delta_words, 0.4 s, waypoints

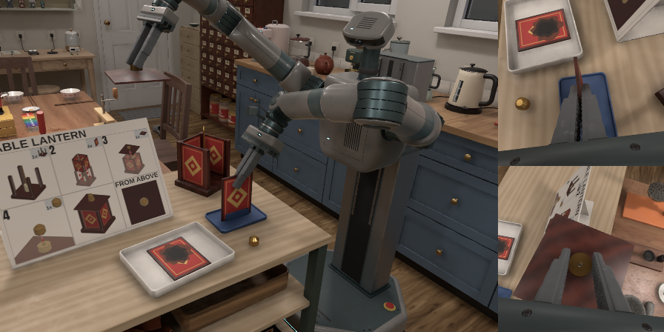R -313 205 1115, -42 82 -39, -68 0 73, 32. L -15 508 986, -50 80 -34, -56 0 83, 4. Base. Camera 626, 2 42 91, 100 -4 0

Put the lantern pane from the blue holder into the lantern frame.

R up 1 close 10 L left 3 up 56 away 8 ccw 2 close 4 B500500500
